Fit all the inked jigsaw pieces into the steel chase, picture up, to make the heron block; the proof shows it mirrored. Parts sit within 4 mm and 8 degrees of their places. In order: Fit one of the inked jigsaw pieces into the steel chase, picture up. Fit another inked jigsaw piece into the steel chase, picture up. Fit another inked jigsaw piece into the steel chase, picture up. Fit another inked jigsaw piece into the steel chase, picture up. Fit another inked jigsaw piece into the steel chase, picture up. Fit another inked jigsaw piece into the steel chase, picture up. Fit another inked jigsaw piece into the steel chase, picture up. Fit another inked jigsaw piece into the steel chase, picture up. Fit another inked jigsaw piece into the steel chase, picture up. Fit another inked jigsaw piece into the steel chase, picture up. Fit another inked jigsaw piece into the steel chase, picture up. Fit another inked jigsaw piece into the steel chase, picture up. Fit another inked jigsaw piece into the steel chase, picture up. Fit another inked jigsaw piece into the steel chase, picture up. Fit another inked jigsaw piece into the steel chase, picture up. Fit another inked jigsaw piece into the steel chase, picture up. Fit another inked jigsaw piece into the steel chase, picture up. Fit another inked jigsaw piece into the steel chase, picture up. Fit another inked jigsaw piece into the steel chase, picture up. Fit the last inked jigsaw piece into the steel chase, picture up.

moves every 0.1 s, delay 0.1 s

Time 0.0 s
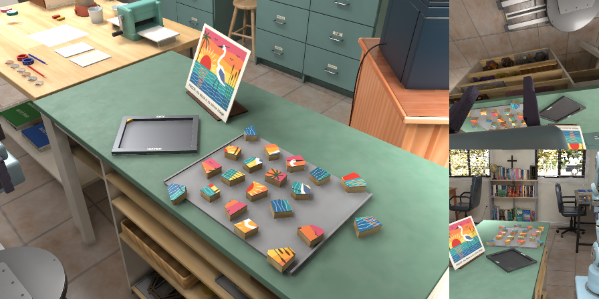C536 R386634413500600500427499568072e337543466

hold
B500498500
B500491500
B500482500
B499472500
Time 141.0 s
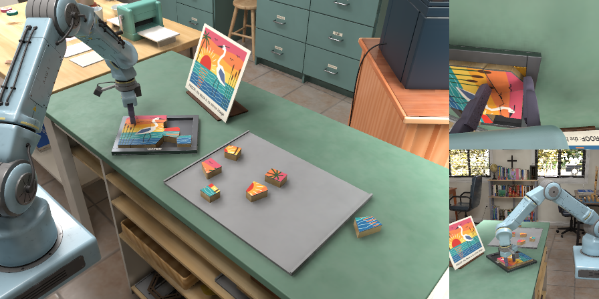C536 R423682548503599490470510595051e403579492

R503482497500503501500
R508479493500506501500
R518482483500514500500
R527489473501523500500
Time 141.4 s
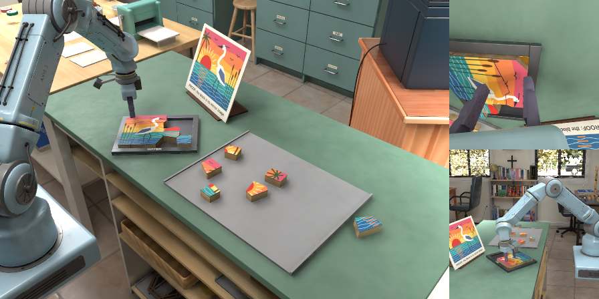C536 R426674546502600490477510597054e404574487

R536495465501530500500
R541498461501534500500
R542500460501535500500
R543500459501535500500
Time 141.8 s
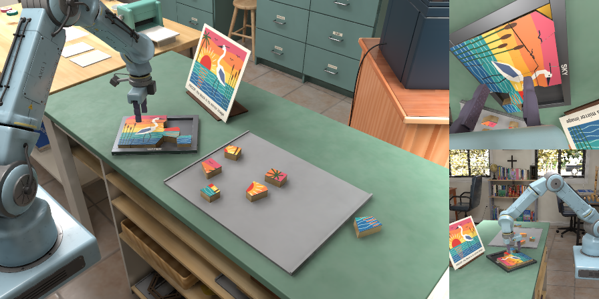C536 R442672530498600492524508597054e410568480

R542500460501535500500
R543500459501536499500
R542500459501535499500
R542500460501535499500
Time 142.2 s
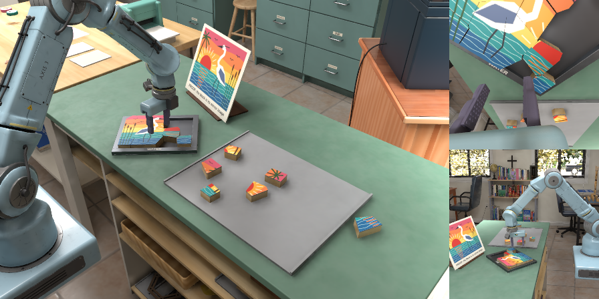C536 R463672510495600496575506566054e418566474

R543500459500535499500
R542501460500535499500
R542500460500535499500
R542500459500535499500e523505491
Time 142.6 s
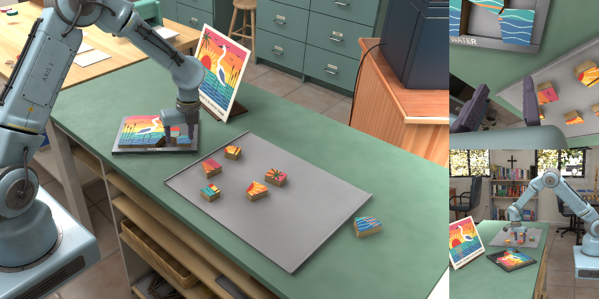C536 R480672495496600499597505523054e427567471

R543500459500535499500
R543500460500535499500
R543501460500535498500
R542500460499535498500
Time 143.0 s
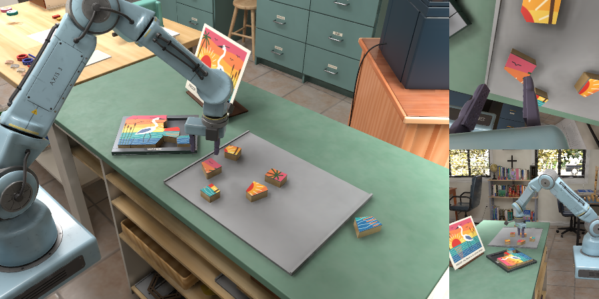C536 R499672477497600501595503469054e438571468

R542500459499535499500
R542501461499534499500
R538502464499531499500
R530505471500526499500
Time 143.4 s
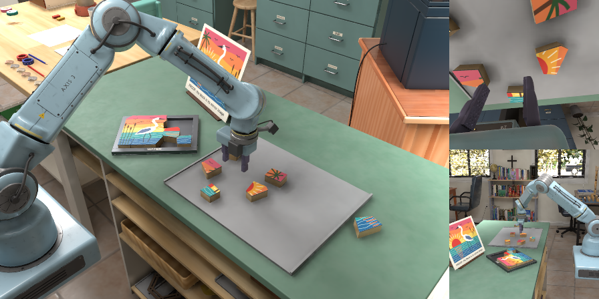C536 R518672459499600500566501425054e450580466

R520508480500517499500
R511510489499509500500
R505508496
R501507499
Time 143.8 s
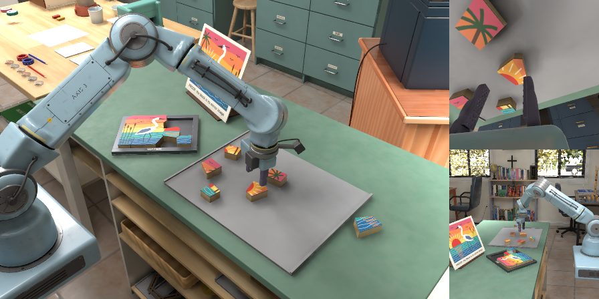C536 R526676452499600499547500412054e455586465

hold
R500501501500500499500
hold
hold
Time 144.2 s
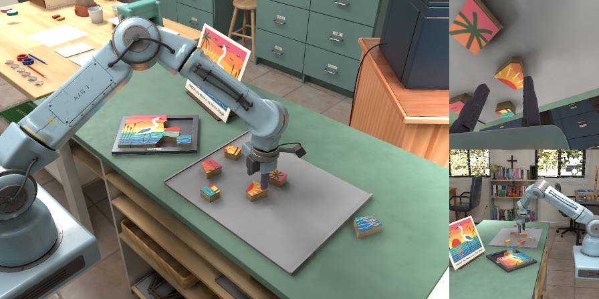C536 R526677452500600499547499412054e455586466

R499506500
R499511500
R500511499
R500509499
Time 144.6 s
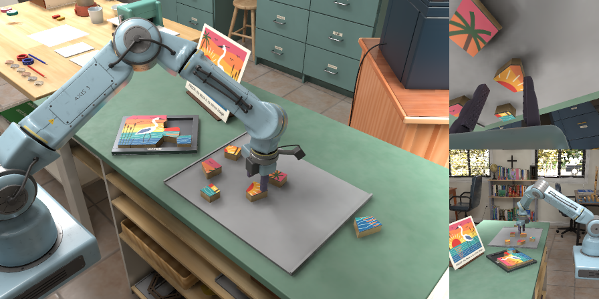C536 R526681452500600499547499412054e456588466

R500507501
R500505502
hold
R499501500501500500487
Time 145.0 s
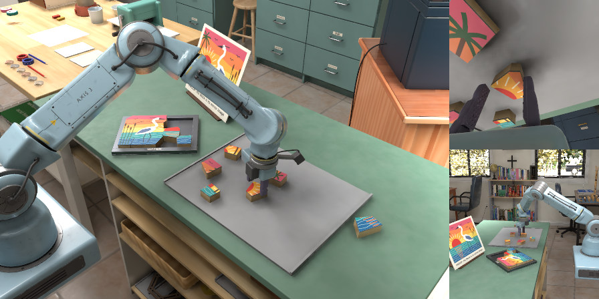C536 R526683452500600499547499412054e457589466

hold
R500500500500500500500
hold
hold
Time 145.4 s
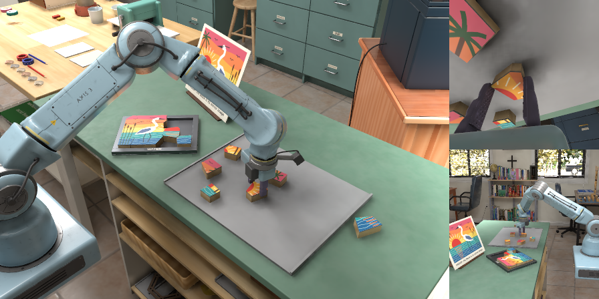C536 R525683452500600500547500412046e457589466

hold
R500500500500500500490
hold
hold
hold
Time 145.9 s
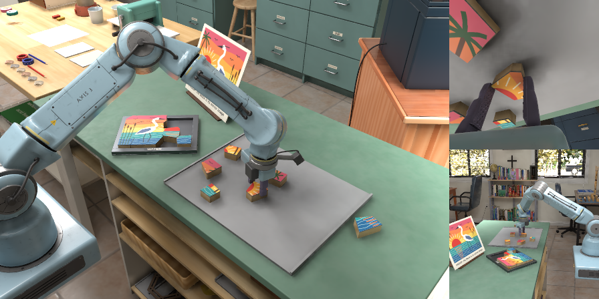C536 R525683452500600500547500412045e457589466

R500499500
R500495500
R500490500
R500483500
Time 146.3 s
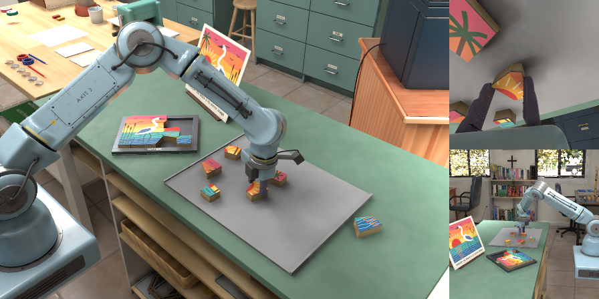C536 R525681452500600500547500412045e456588466

R500479500
R497481503500497500500
R494487508500493501500
R486491519500486501500
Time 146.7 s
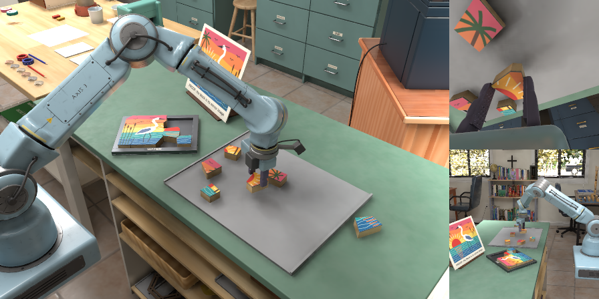C536 R525674453500600500550500414045e453583465

R478494530501478500500
R471497539501472501500
R468500543501468501500
R466501545501466501500
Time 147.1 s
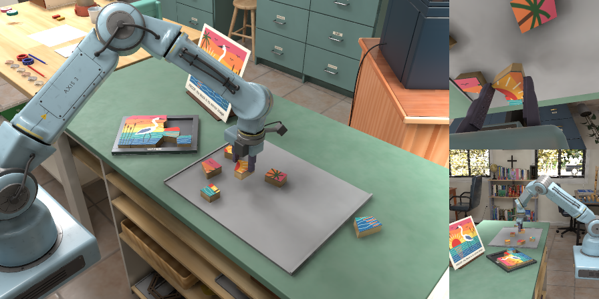C536 R514672467499600501577502437045e444577468

R466499546501466502500
R467499546500466502500
R467500545500466502500
R466500546500466502500
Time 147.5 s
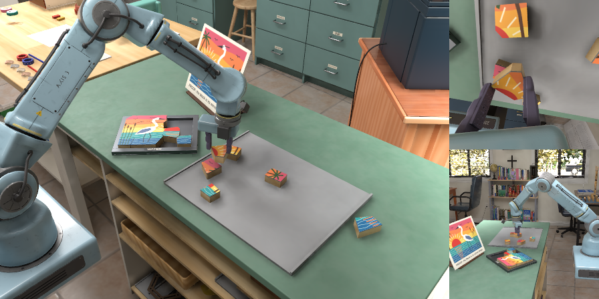C536 R499672487496600500599504485045e435573472

R466500546500466502500
R466500545500466501500
R467500545500466501500
R467500546499466502500
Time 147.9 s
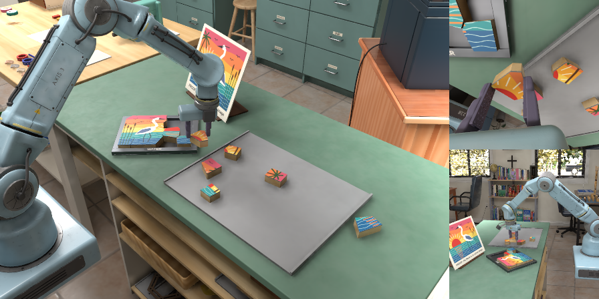C536 R484672507494600498593506537045e428573477

R467500546499466502500
R467500545499466501500
R467500544499467501500
R470502540499470501500
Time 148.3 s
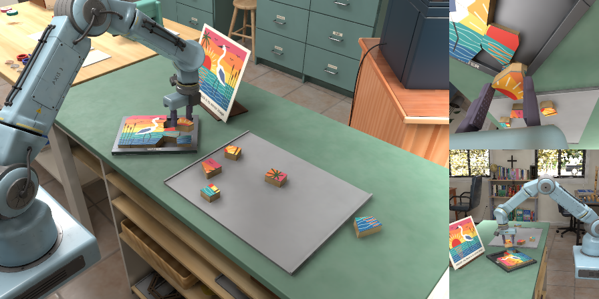C536 R469672527494600493561509578045e422576484

R475504534499475500500
R484506522500484500500
R491508512500491500500
R497506505500496500500
